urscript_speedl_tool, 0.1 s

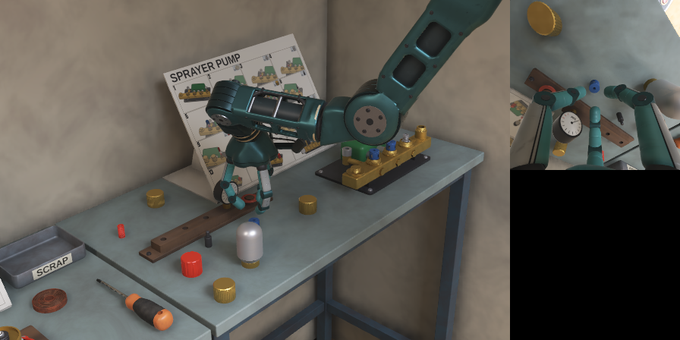R -23 643 1187, 0 100 0, -53 0 -85, 33, tips 0 -25 152, 22 13 152, -22 12 153. Base. Camera 707, -1 44 90, 100 3 0

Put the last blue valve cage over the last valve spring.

speedl(in_tool([0.001, 0.001, 0.045, 0.00, 0.00, 0.00]), a=5)
rq_move(197)
set_thumb([0.000, 0.000, 0.000])
set_index([0.000, 0.000, 0.000])
set_middle([0.000, 0.000, 0.000])
set_base([0.000, 0.000, 0.00])
